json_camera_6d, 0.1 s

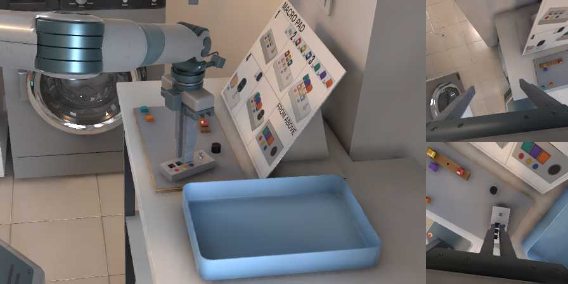R -61 25 1526, -6 85 52, 58 45 -68, 12. L -57 -401 1879, -6 85 52, 10 52 -85, 128. Camera 868, 5 -85 -52
{"right": {"position": [-0.061, 0.025, 1.526], "rotation": [0.810, -0.265, 0.523, 0.584, 0.450, -0.676], "gripper": 0.012}, "left": {"position": [-0.057, -0.401, 1.879], "rotation": [0.994, -0.003, 0.110, 0.095, 0.523, -0.847], "gripper": 0.128}}

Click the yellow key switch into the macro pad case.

{"right": {"position": [-0.061, 0.023, 1.525], "rotation": [0.810, -0.265, 0.524, 0.584, 0.450, -0.676], "gripper": 0.012}, "left": {"position": [-0.057, -0.401, 1.879], "rotation": [0.994, -0.004, 0.110, 0.095, 0.523, -0.847], "gripper": 0.128}}
